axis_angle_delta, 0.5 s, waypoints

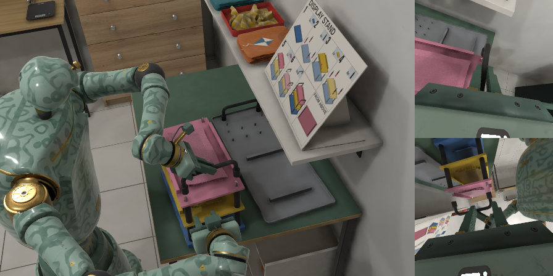R 525 -252 317, -26 87 -43, -96 -29 0, 35. L 544 -87 328, 71 22 -67, 31 -95 2, 13. Base. Camera 575 -957 1237, -3 74 -67, 100 -2 -7

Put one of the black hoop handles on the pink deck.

right position: 0.0 0.0 0.0
left position: 0.0 0.1 -1.1; rotation: 0.18 0.98 0.02 0.8; gripper: 0.0
base: 0.0 0.0 0.0
